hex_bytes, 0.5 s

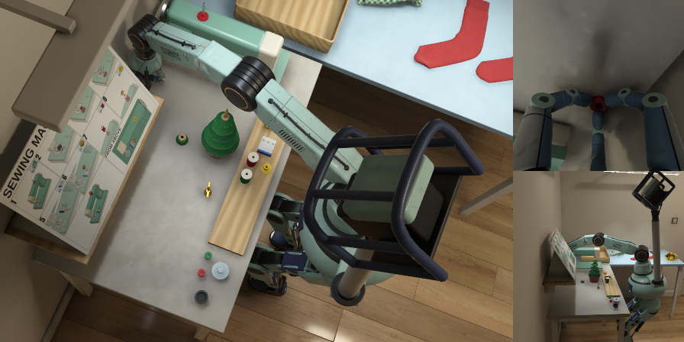R -108 1635 868, -5 100 3, -92 -6 39, 21, tips 0 -19 134, 16 9 133, -16 9 133. Base. Camera 1637, 13 93 33, 99 -14 0

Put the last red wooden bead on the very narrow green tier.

82C7806D6800800800F738008617C57817B77A687F7B97A6800800800
